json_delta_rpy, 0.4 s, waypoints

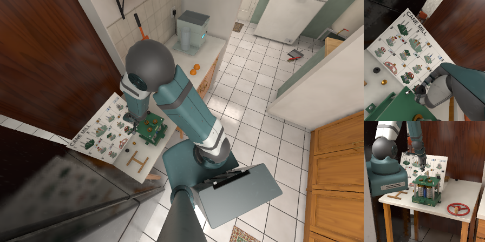R 409 320 222, 3 -6 -100, 69 72 -2, 12, tips 16 28 124, 16 65 126, 6 45 63. Base. Camera -2 151 929, 41 -15 -90, -35 -94 0

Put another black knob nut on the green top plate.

{"arm": {"position": {"x": -14.9, "y": 6.0, "z": -12.3}, "rotation": {"roll": -1.7, "pitch": -5.1, "yaw": 8.2}, "grip": 0.00, "thumb": {"thumb_x": 0.7, "thumb_y": 11.6, "thumb_z": -2.8}, "index": {"index_x": 1.4, "index_y": -11.4, "index_z": -3.0}, "middle": {"middle_x": 0.0, "middle_y": 0.0, "middle_z": -0.1}}, "base": {"forward": -0.1, "left": 0.0, "turn_left": 0.0}}
